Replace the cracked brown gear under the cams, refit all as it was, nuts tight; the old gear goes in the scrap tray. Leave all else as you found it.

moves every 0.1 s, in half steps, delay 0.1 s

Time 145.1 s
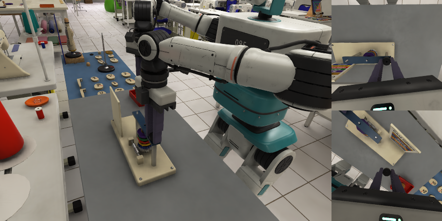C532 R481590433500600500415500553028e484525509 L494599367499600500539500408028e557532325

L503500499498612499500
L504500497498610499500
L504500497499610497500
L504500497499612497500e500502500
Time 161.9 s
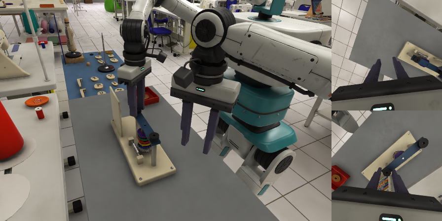C532 R478599401500600501483501402040e487512473 L521584344500600500412500547044e585532307

R498500499499390502500e490518506
R498500499499388502500
R502500501500388500500
R502500501500390500500
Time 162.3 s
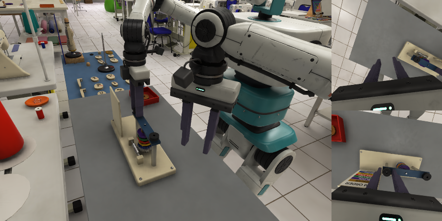C532 R478599401500600500561501421040e485517475 L521584344500600500412500547044e585532307

R500500500500388500500
R501500498500388500500e495514502
R500500500500390500500
R500500500500388500500
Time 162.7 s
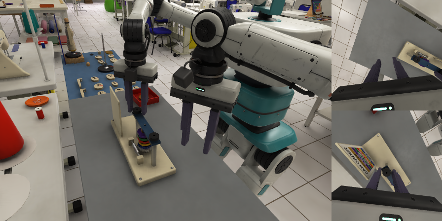C532 R478599401500600500600500493040e483521476 L521584344500600500412500547044e585532307

R500502500500388500500
R500500500500390500500
R500500500499390502500e496510503
R500500500499388502500
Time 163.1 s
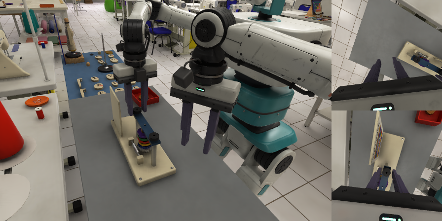C532 R478599401500600500573500569040e482525476 L521584344500600500412500547044e585532307

R500500500500388500500
R500500500502388501500
R500500500502388501500
R500500500500388500500e498508499
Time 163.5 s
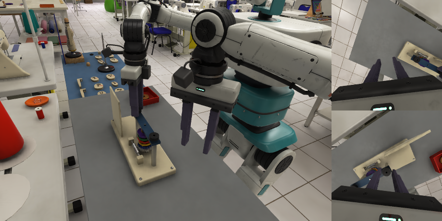C532 R478599401500600500497500600040e481528476 L521584344500600500412500547044e585532308

R500500500500390500500
R500500500499390502500
R500502500500394500460
R500500500500428500500
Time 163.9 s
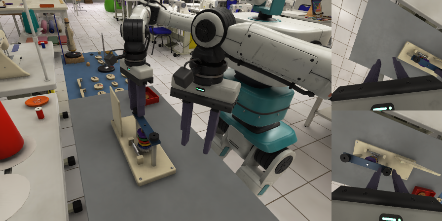C532 R478599401500600500424500565040e480530477 L521584344500600500412500547044e585533308

R500500500500468500500
R500500500500490500500
hold
hold
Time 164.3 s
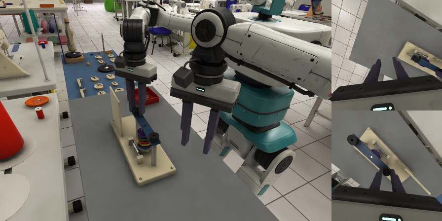C532 R478599401500600500411500545028e480531477 L521584344500600500412500547044e585533308

hold
hold
R500500500500546500500e503488499
R500500500500592500500
R500500500500610500500
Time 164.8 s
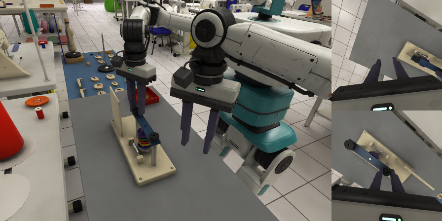C532 R478599401500600500430500572028e481529477 L521584344500600500412500547044e585533308

R500500500500612500500
R500500500501612498500
R500500500501612498500e504486497
R500500500500612500500
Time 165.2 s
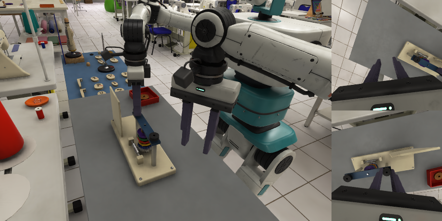C532 R478599401500600500507500600028e481527476 L521584344500600500412500547044e585532308

R499500502500612500500
R499500502501612498500e505484498
R499500502501612498500
R499500502500612500500
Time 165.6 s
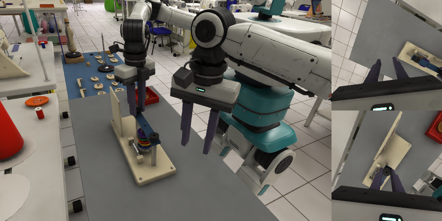C532 R478599401500600500579500561028e482524476 L521584344500600500412500547044e585533308

R499502502501612498500
R501502503501610498500e506482496
R501502503501610498500
R501502503501612498500
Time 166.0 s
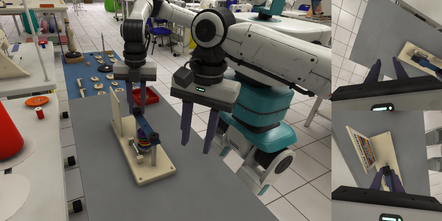C532 R478599401500600500599500483028e483520475 L521584344500600500412500547044e585532308

R501502503499612497500
R501502503499612497500e508478497
R501502503501612498500
R502502501501612498500
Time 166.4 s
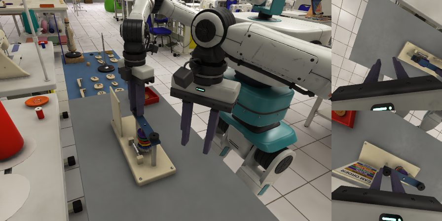C532 R478599401500600500553500415028e485516474 L521584344500600500412500547044e585532307

R502502501498612499500
R502502501500612500500
R502502501501612498500
R502502501498610499500e515474492
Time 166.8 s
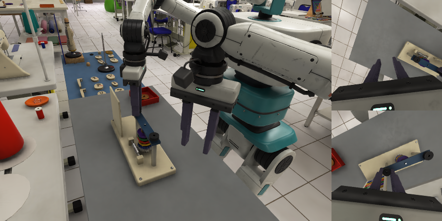C532 R478599401500600500472500404028e487512473 L521584344500600500412500547044e585532307

R502502501498610499500
R502502501501612498500
R502502501501606498512
R502502501500570500500
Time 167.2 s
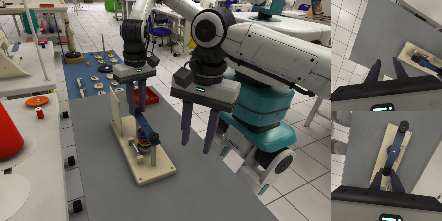C532 R478599401500600500411500455028e491506471 L521584344500600500412500547044e585532307

hold
R500502500501464498500
R500502500500414500500
R498500499499392502500
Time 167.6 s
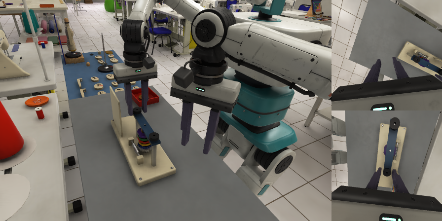C532 R478600401500600500415500447040e491506471 L521584344500600500412500547044e585532307

R500498500499388502500
R501498498500388500500
R500500500502388501500e491518504
R498500499499390502500
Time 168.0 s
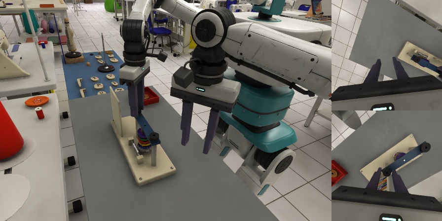C532 R478599401500600500493500400040e487513473 L521584344500600500412500547044e585532307

R500500500499390502500
R500500500500388500500
R500500500500388500500
R500500500500388500500e494514504
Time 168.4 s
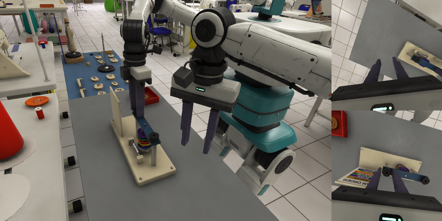C532 R478599401500600500569500428040e484518475 L521584344500600500412500547044e585532308

R500500500499388502500
R501500498499390502500
R500502500500390500500
R499502502502388501500
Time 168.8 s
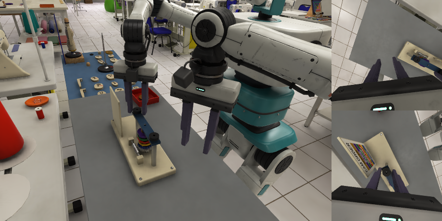C532 R478599401500600500600500503040e483522476 L521584344500600500412500547044e585532308

R500500500500388500500
R501500498500388500500e496514500
R500500500500390500500
R500500500499390502500
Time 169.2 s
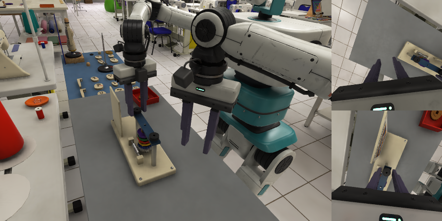C532 R478599401500600500565500576040e482525476 L521584344500600500412500547044e585532308

R500500500499388502500
R500500500502388501500e498508499
R500500500502388501500
R500500500500388500500
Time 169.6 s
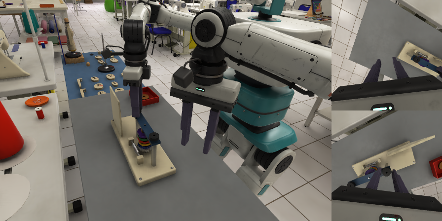C532 R478599401500600500486500599040e481528476 L521584344500600500412500547044e585532308

R500500500500390500500
R499500502500390500500
R500500500500394500460e500502500
R500502500499428502500
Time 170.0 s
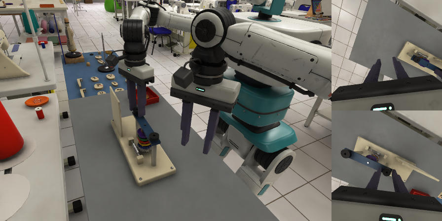C532 R478599401501600500418500558040e480530477 L521584344500600500412500547044e585533307

R500500500499466502500
R500500500
hold
hold
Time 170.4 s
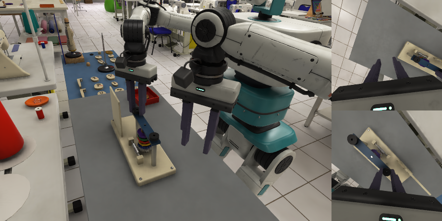C532 R478599401500600500411500545028e480530477 L521584344500600500412500547044e585533308

hold
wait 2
R500500500500546500500
R500500500501592498500
R500500500501610498500
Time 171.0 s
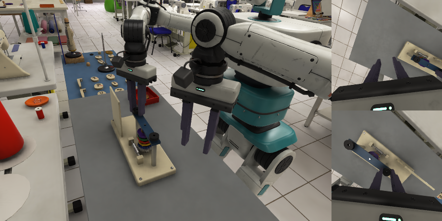C532 R478599401500600500430500572028e480530477 L521584344500600500412500547044e585533308

R500500500500612500500
R500500500500612500500
R500500500500612500500e504484500
R500500500498612499500
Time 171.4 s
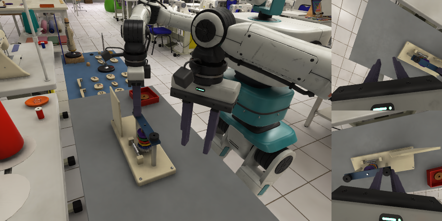C532 R478599401500600500507500600028e481527476 L521584344500600500412500547044e585533308

R499500502498612499500
R499500502498612499500
R499500502500612500500e505482498
R499500502501610498500
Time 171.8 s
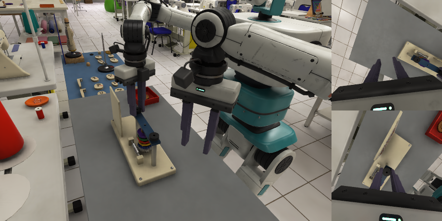C532 R478599401500600500572500569028e482526476 L521584344500600500412500547044e585533308

R499500502501610498500
R501500503501612498500
R501500503501612498500e508478497
R501500503501612498500
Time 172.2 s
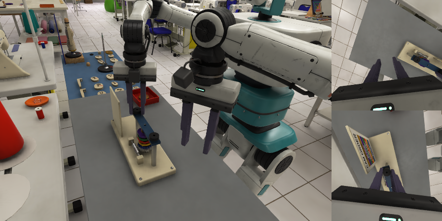C532 R478599401500600500600500493028e483522476 L521584344500600500412500547044e585533308

R501500503501612498500
R501500503501612498500
R501500503499612497500
R502500501498612499500
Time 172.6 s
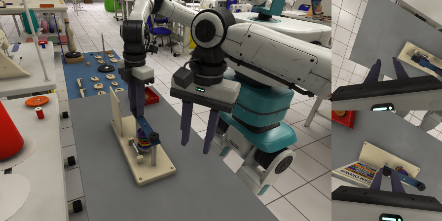C532 R478599401500600500553500415028e485517475 L521584344500600500412500547044e585533308

R502502501500610500500e512474495
R502502501500610500500
R502502501499612497500
R502502501499612497500
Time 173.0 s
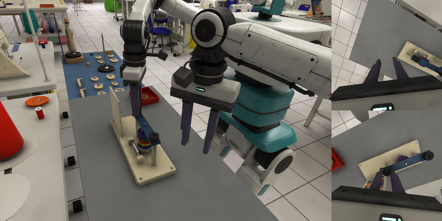C532 R478599401500600500483500401028e487513473 L521584344500600500412500547044e585532308

R502502501500612500500
R502502501500612500500e520472487
R502502501501604498512
R502502501501570498500
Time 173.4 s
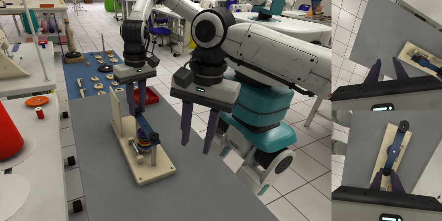C532 R478600401500600500411500454027e491507471 L521584344500600500412500547044e585533308

R500500500500526500500
R500500500500464500500
R500500500500414500500
R500500500500392500500
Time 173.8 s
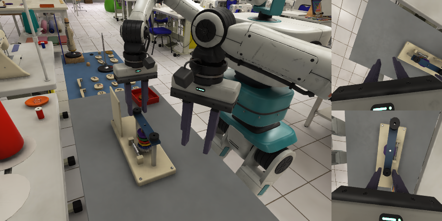C532 R478600401500600500421500439040e490508472 L521584344500600500412500547044e585533308

R498500499499390502500
R498500499499388502500
R500500500499388502500
R500500500500388500500e491516504
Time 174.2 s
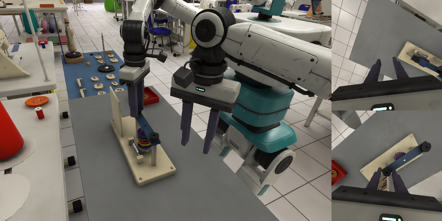C532 R478600401500600500493500400040e486514474 L521584344500600500412500547044e585533308

R500498500502388501500
R501500498499390502500
R500500500499390502500
R500500500500388500500
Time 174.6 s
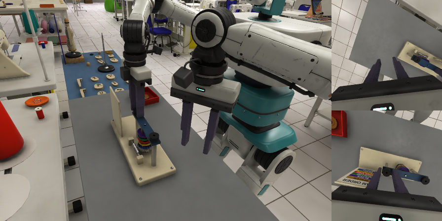C532 R478600401500600500569500428040e484518475 L521584344500600500412500547044e585533308

R500500500500388500500
R500500500500390500500
R500500500500390500500e496512500
R500500500499388502500
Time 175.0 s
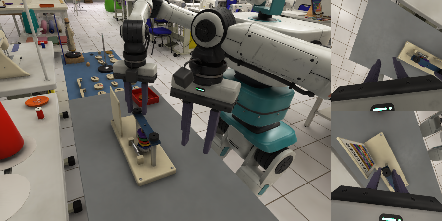C532 R478599401500600500600500503040e483522476 L521584344500600500412500547044e585532308

R500500500499388502500
R500500500500388500500
R500500500500388500500
R500500500502388501500e498508499
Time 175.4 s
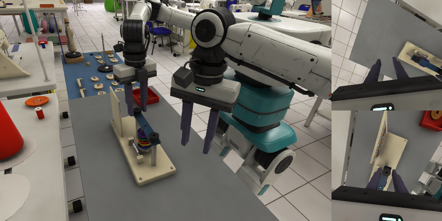C532 R478599401500600500564500576040e481526476 L521584344500600500412500547044e585532308

R500500500502390501500
R500500500500390500500
R500500500500388500500
R500500500499388502500
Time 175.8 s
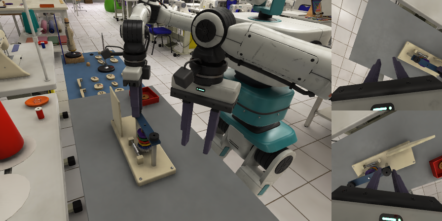C532 R478599401500600500486500599040e481528476 L521584344500600500412500547044e585532307

R500500500499388502500e498506504
R500500500500388500500
R500498500500396500460
R500500500500430500500
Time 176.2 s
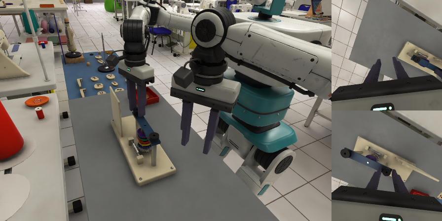C532 R478599401500600500424500565040e480530477 L521584344500600500412500547044e585532308

R500502500502466501500
hold
hold
hold
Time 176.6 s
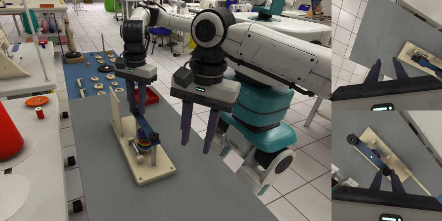C532 R478599401500600501411500545028e480531476 L521584344500600500412500547044e585532308

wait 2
R500500500500546500500
R500500500500592500500
R500500500500610500500e504484502
R500500500500612500500
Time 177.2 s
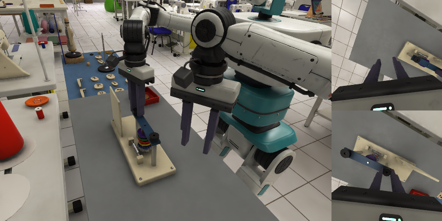C532 R478599401500600500447500585028e481529476 L521584344500600500412500547044e585533308

R500500500500612500500
R500500500500612500500
R500500500500612500500
R500500500500612500500e505480503
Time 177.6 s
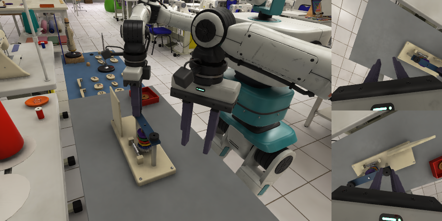C532 R478599401500600500528500596028e481527476 L521584344500600500412500547044e585533308

R499500502498612499500
R499500502500612500500
R499500502500610500500
R499500502500610500500
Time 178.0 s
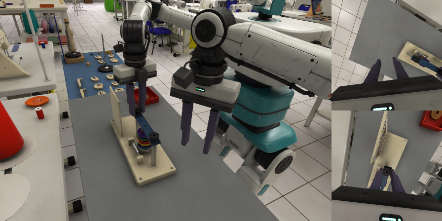C532 R478600401500600500590500544028e482524476 L521584344500600500412500547044e585532308

R501500503500612500500
R501500503501612498500e508478497
R501500503501612498500
R501500503501612498500
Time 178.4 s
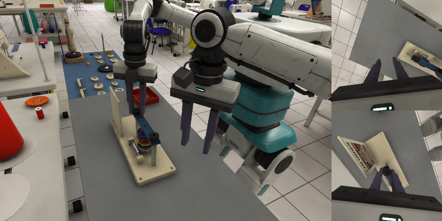C532 R478600401500600500593500463028e484520475 L521584344500600500412500547044e585533308

R501500503501612498500
R501500503498612499500
R502500501498612499500
R502500501501612498500e512476495
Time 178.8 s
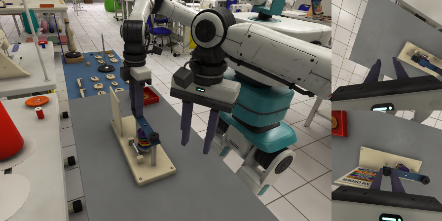C532 R478600401499600500534500406028e485516475 L521584344500600500412500547044e585533308

R502500501501610498500
R502500501500610500500
R502500501500612500500
R502500501501612498500
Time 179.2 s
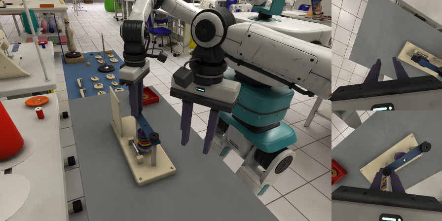C532 R478600401500600500453500412027e488511473 L521584344500600500412500547044e585532308

R502500501499612497500e516474490
R502500501500604500512
R502500501500570500500
hold
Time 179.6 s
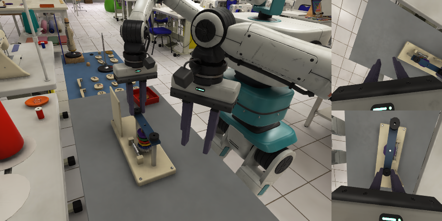C532 R478600401500600500407500464027e491506471 L521584344500600500412500547044e585533308

R500500500500466500500
R500500500502414501500
R498500499502392501500
R500500500500388500500
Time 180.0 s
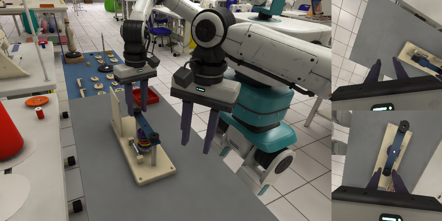C532 R478600401500600500435500424039e489510472 L521584344500600500412500547044e585533308

R500500500500388500500
R500500500500388500500
R500500500500388500500
R500500500499388502500e492516507
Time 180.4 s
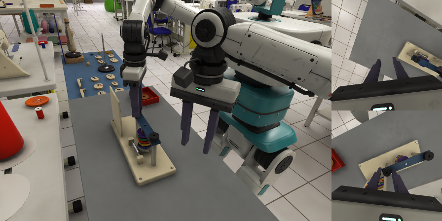C532 R478600401500600500514500401039e485516474 L521584344500600500412500547044e585532308

R500500500499388502500
R500500500500390500500
R500500500500390500500
R500502500500388500500e494514504
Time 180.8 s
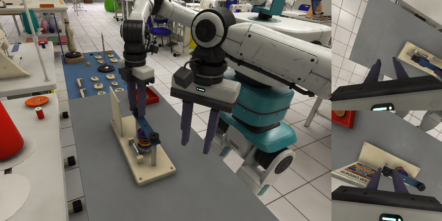C532 R478600401500600500583500444039e484520475 L521584344500600500412500547044e585533308

R500500500500388500500
R500500500500388500500
R500500500499390502500
R500500500499390502500
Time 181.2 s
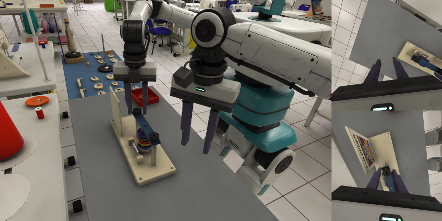C532 R478600401500600500597500524039e482523476 L521584344500600500412500547044e585532307

R500500500500388500500
R500500500502388501500e498508499
R500500500500388500500
R500500500500388500500
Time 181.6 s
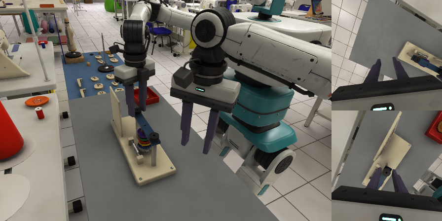C532 R478600401500600500547500588039e481526476 L521584344500600500412500547044e585533307

R500502500500390500500
R500500500500390500500
R500500500499388502500e498508499
R500500500499388502500
